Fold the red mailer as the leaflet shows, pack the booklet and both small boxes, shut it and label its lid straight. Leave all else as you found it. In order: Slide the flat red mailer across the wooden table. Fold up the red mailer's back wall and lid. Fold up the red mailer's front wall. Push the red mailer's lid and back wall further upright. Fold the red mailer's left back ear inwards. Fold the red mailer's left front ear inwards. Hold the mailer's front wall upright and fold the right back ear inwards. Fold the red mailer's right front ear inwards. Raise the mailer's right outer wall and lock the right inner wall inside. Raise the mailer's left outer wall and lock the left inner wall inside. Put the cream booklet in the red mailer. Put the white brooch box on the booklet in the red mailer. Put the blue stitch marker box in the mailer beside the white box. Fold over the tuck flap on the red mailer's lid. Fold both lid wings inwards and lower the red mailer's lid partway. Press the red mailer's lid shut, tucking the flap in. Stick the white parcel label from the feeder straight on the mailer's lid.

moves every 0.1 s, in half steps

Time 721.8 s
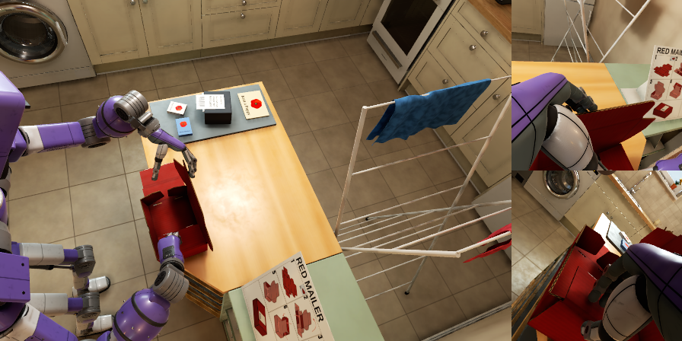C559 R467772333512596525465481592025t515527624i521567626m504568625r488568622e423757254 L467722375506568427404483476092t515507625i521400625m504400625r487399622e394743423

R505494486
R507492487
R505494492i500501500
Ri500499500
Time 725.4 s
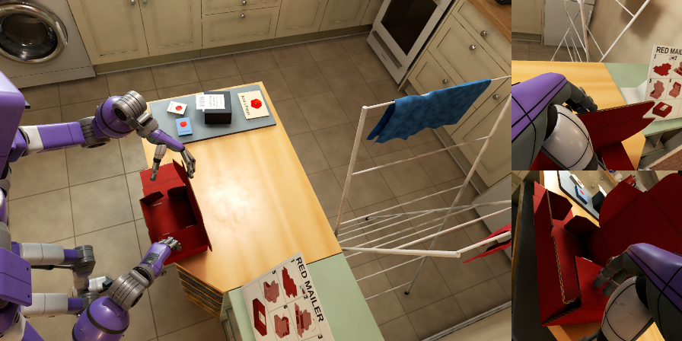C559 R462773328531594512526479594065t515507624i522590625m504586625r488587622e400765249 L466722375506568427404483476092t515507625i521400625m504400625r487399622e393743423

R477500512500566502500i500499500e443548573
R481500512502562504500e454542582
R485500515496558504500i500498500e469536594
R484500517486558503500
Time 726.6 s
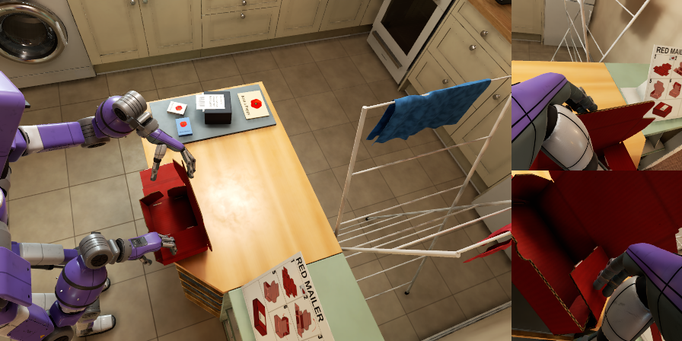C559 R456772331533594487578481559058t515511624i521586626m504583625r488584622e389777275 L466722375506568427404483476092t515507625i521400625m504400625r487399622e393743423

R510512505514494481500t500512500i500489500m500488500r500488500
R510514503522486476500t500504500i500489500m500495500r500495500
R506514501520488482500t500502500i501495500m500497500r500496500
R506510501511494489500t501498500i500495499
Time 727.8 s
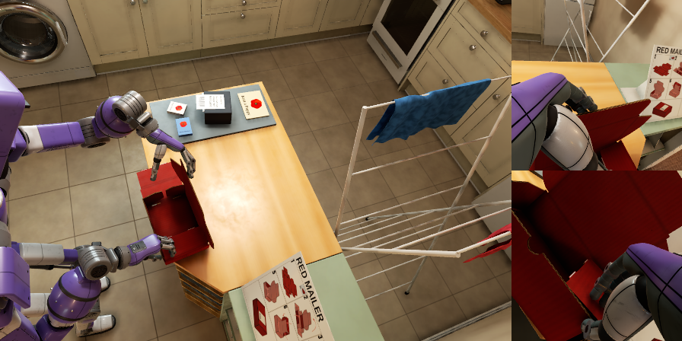C559 R459774333545589497570467563024t515529623i520569625m504567625r488566622e382775265 L466722375506568427404483476092t515507625i521400625m504400625r487399622e393743423

R502504502483500507500t500499500r500497500
R502504502488500505500m500499500
R502504502492500503500
hold
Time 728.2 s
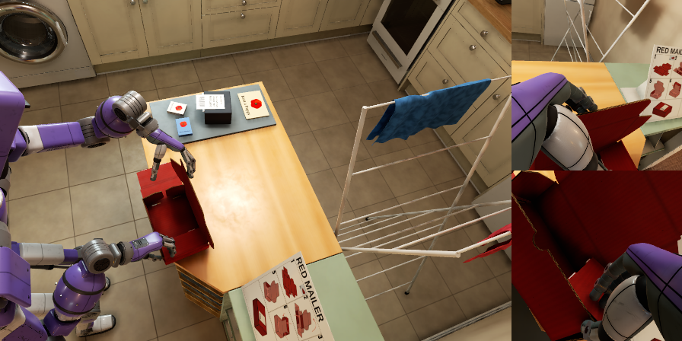C559 R459775333542590490571474566025t515527623i520568625m504566625r488564622e386776269 L466722375506568427404483476092t515507625i521400625m504400625r487399622e393743423

Rt500499501i501500501
Rt500498501
hold
R500504500496490504500t500497500i500504500m500506500r500510500
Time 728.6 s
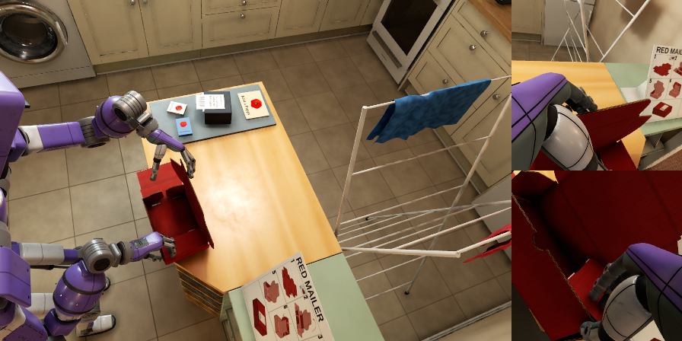C559 R459775333542590490570475566027t515525624i521568625m504566625r488564622e386776269 L466722375506568427404483476092t515507625i521400625m504400625r487399622e393743423

R498506502487478507500t500497500r500509500
R498508504481472508500t500496500i500505500
R498508504481470510500
R498506504485478509500r500501500
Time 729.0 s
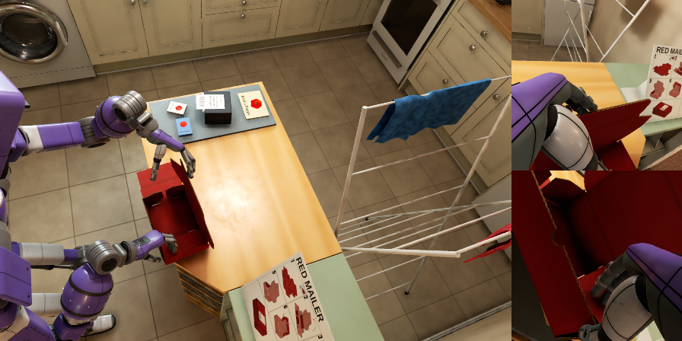C559 R458776334540591487557487581036t515521624i520574625m504572625r488572622e395774265 L466723375506568427404483476092t515507625i521400625m504400625r487399622e393743423

hold
hold
R497504494t500498500i501501500m500502500r500502500
R495504488500498500500t500493500i501507500m500508500r500508500
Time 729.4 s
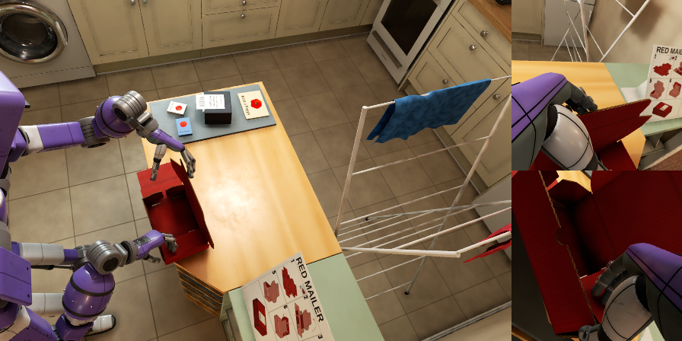C559 R458776333539591486555489583039t515520624i521577625m504573625r488574622e397773265 L466723375506568427404483476092t515507625i521400625m504400625r487399622e393743423

R495504484502490502500t500488501i501512500m500512501r500512500
R502504482502480504500t500490500i501511499m500512500
R509504485501462508500i501509499m500509500
R519504488503446512500i500501500m500507500
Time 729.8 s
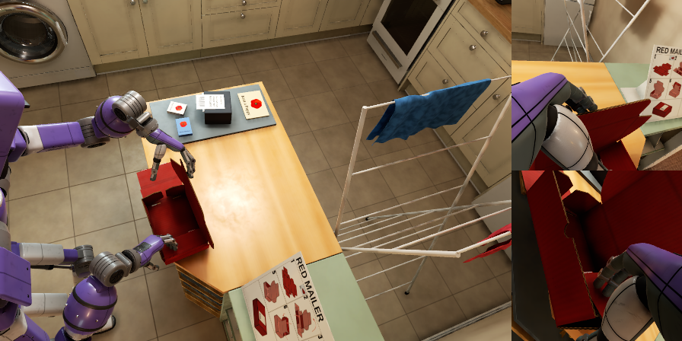C559 R458776331537593496536490593063t515510624i522589625m504586625r488585622e399769256 L466722375506568427404483476092t515507625i521400625m504400625r487399622e393743423

R525504490507438515500i499497501
R527502492507436515500i499495501m500502501
R529502495504434518500m500500501e568452480
R528500499500436520500i500495500m500497500e574464509
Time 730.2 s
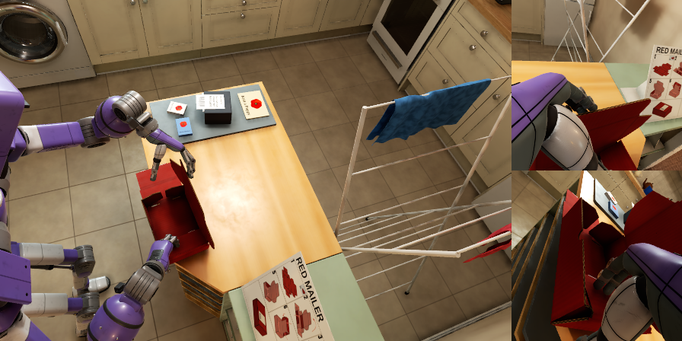C559 R463777330523596514491488599063t515509624i521587625m504589626r488585622e412758246 L466722375506568427404483476092t515507625i521400625m504400625r487399622e393743423

R526500504498442518500i500495500m500496500
R522500504499450514500
R514498503499470508500m500498500
Ri501497500
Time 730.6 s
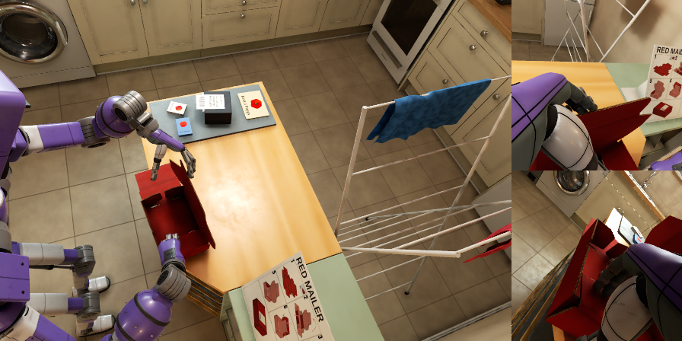C559 R467777331510598518463487592060t515509624i521584625m504585625r488585622e424754252 L466723375506568427404483476092t515507625i521400625m504400625r487399622e393743423

hold
hold
hold
R500504504500496502500t500503500i500496500m500497500r500498500
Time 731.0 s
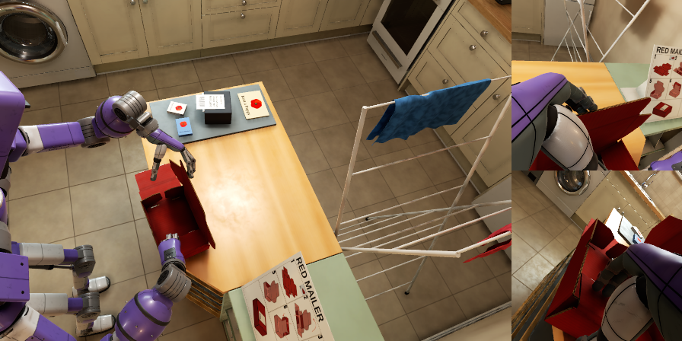C559 R467777331510598518463487592060t515509624i521584625m504585625r488585622e425754252 L466722375506568427404483476092t515507625i521400625m504400625r487399622e393743423

R497504508502494502500t500509500i500491500m500492500r500492500
R495502512504494502500t500512500i500488500m500488500r500488500
R495502512504498500500t500512500i500488500m500488500r500488500
R500502504504500500500t500510500i500489500m500489500r500489499
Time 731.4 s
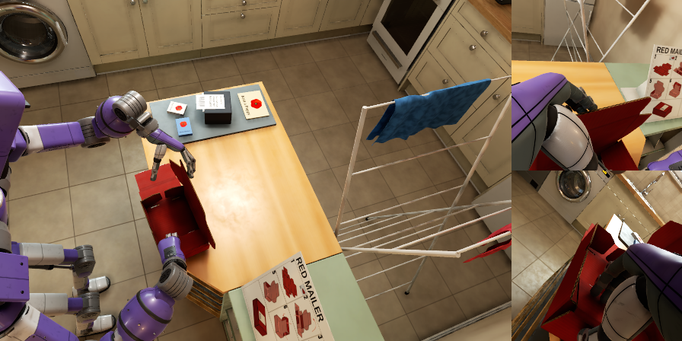C559 R466777333508597521461484590039t515519624i521573626m504573625r488573622e425754254 L466723375506568427404483476092t515507625i521400625m504400625r487399622e393743423

R502504496504500498500t500505499i500497499m500500499r500497499
hold
Rt500507499i500495499m500497499r500499500
Rm500496500r500495500
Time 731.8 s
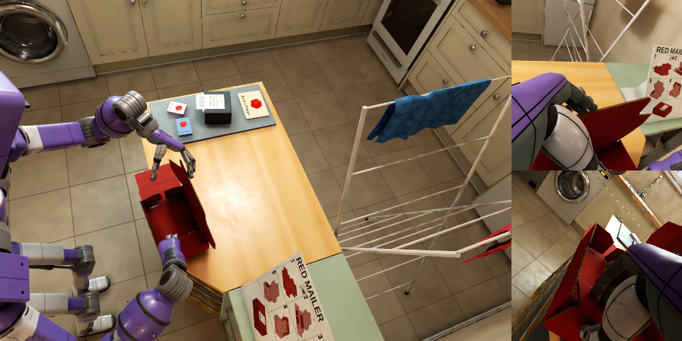C559 R466777333509597523460483590034t515523624i521572625m504571625r488570621e424755253 L466723375506568427404483476092t515507625i521400625m504400625r487399622e393743423

hold
Rt501506499
Rt501506499i500495499m500498500r500498500
hold
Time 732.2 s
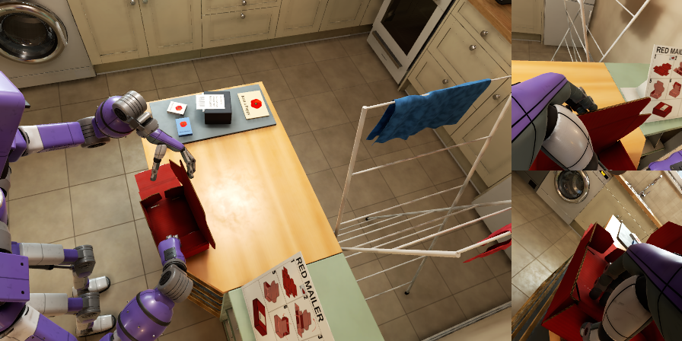C559 R466777333509597522460483590029t515525624i521569625m504569625r488565621e424755253 L466723375506568427404483476092t515507625i521400625m504400625r487399622e393743423

R500508500498500498500m500498500r500498500
R500520498495500491500
R500528498491502489500
R502530500491502489500m500498499
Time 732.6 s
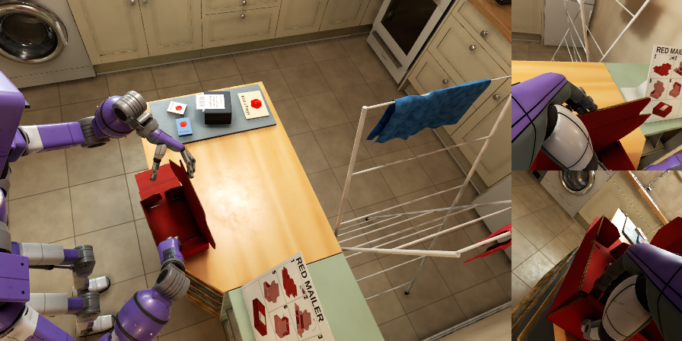C559 R466781333515597518460489591024t516528623i521567625m504568625r488564621e423755253 L466722375506568427404483476092t515507625i521400625m504400625r487399622e393743423

R502530500491502489500t500503500i500497500m500497500
R502530502491502489500
R500520500495502493500t500504500i500496500m500498500
R500510500t500506499i500495499m500497499r500498500
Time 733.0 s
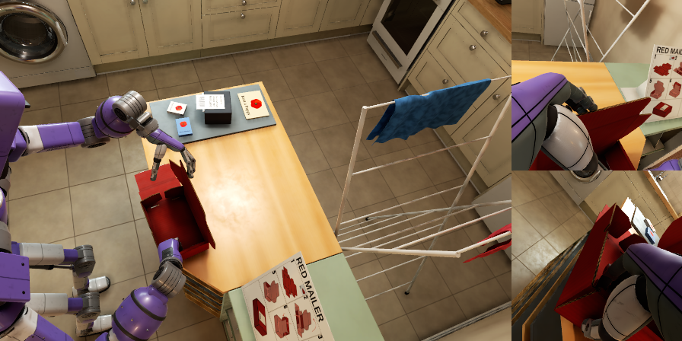C559 R467785333520597514461495592020t515530624i521565625m504566625r488564621e422756253 L466723375506568427404483476092t515507625i521400625m504400625r487399622e393743423

Rt500508498i500495499m500497499
Rt500508498i500495499m500496499r500498499
Rt501509497i500495499r500497499
Rt501507499i500496500r500499500
